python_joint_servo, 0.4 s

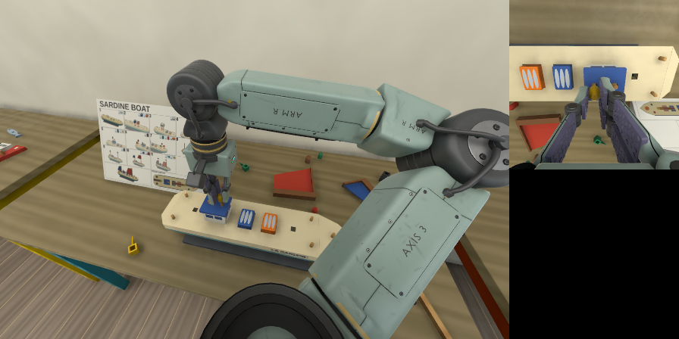R joints 44 113 -61 130 -53 95 -86, 486 156 985, 0 1 -100, 1 100 1, 14. Torso joints 600. Base. Head 12 44. Camera 236 17 1333, 70 15 -70, 21 -98 0
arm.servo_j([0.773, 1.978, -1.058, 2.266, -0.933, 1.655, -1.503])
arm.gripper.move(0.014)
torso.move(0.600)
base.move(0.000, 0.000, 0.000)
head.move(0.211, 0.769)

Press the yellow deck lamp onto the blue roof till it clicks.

arm.servo_j([0.776, 1.966, -1.078, 2.283, -0.954, 1.641, -1.502])
arm.gripper.move(0.000)
